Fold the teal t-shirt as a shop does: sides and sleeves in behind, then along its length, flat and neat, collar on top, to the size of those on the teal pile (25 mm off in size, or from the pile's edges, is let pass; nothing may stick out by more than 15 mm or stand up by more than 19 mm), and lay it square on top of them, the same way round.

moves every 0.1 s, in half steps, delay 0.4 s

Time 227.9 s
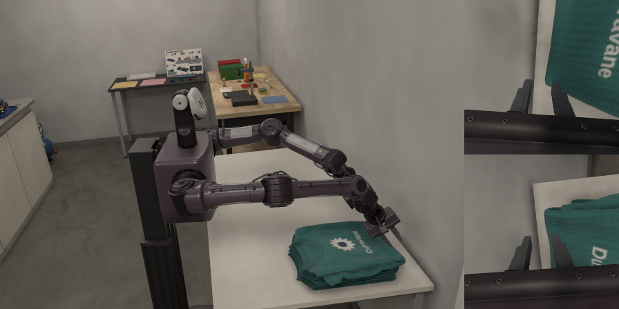C525 R629729536554584506417555490030e523651504 L623729584555584506417555490029e528652625

L497498503
R495496502 L495496502
R484490498499500502500 L486490499499500502500
R473484492499500504500 L472484495499500504500
R460476486500500504500 L459476490500500504500
R450470485500500504500 L450472485500500504500
R447468481500502506500 L446468485500500506500
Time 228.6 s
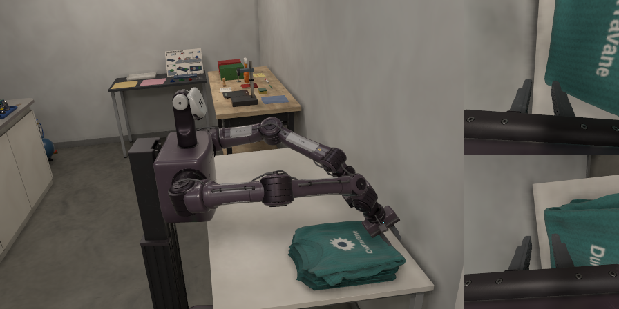C525 R628728536554584506417554490030e522650504 L623728584554584506417555490029e528651625

R446470483500500506500 L446470485500500506500
R448470486500500506500 L448470486500500506500
R448470484497500507500 L449470486500500506500
R448468484497500507500 L449470486498500506500
R448468484500500506500e475476475 L448470484498500506500
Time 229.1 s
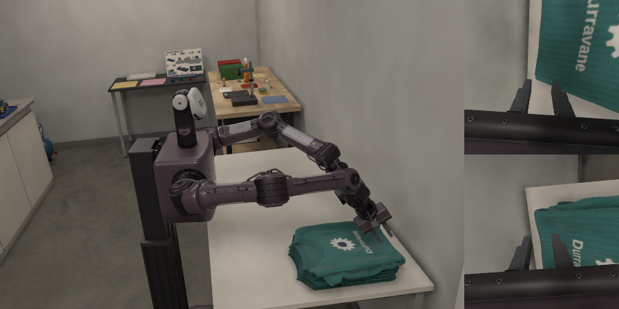C525 R618721532550586506414551491030e517644494 L612721580551586506415551491029e527644629

R448468484500500506500 L448470486499498508500e490476492
R448470484500500506500 L448468486500498506500e484462485
R448470484500500506500 L448468484500500506500e480456486
R448468484500500506500 L448468484500500506500e481464488
R448470486500500506500 L448470486500500506500e484472491
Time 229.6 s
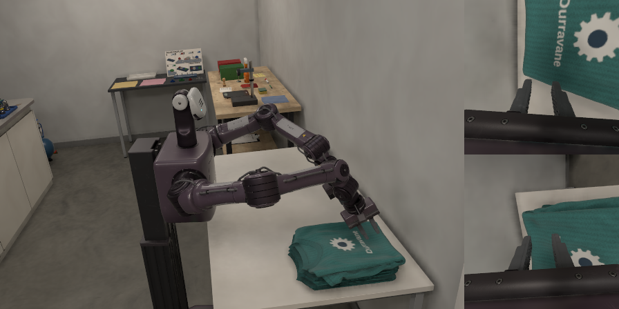C525 R604713527546589505412546490030e510637484 L599713575546589505412546490029e525637632

R449470486500500506500 L449472486500500506500e480468490
R456472487498500506500 L455474489500500506500e480470490
R461476489498500506500 L461478491e482476491
R471482493 L471482493499500504500e486480492
R480488496 L478486496e490486492
